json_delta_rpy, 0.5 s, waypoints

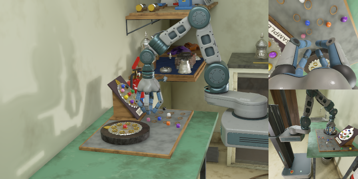R 523 -10 92, 1 1 -100, -9 100 1, 27, tips 0 -23 157, 23 0 158, 0 23 157, -23 0 157. Base. Camera 12 1668 688, 32 -91 -27, -95 -32 -5

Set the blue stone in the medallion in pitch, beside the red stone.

{"arm": {"position": {"x": -29.1, "y": -67.3, "z": -29.7}, "rotation": {"roll": -0.2, "pitch": 0.2, "yaw": 0.0}, "thumb": {"thumb_x": 0.0, "thumb_y": 0.4, "thumb_z": -0.1}, "index": {"index_x": -0.3, "index_y": 0.0, "index_z": 0.2}, "middle": {"middle_x": 0.0, "middle_y": 0.3, "middle_z": 0.0}, "ring": {"ring_x": 0.4, "ring_y": 0.0, "ring_z": 0.2}}, "base": {"forward": 0.1, "left": 0.0, "turn_left": 0.0}}
